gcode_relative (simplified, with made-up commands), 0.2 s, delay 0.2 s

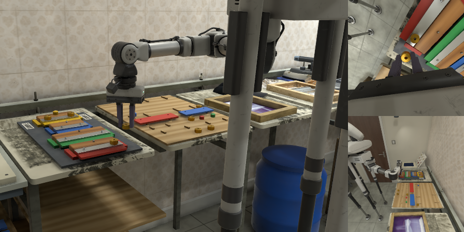R 573 190 92, -1 -1 -100, 68 73 -1, 25. Base. Camera -467 753 478, 78 -56 -29, -58 -82 3

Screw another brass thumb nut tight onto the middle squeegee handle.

G91 G1 X-2.7 Y46.8 Z-1.3 A0.2 B0.3 C7.7 S0.0
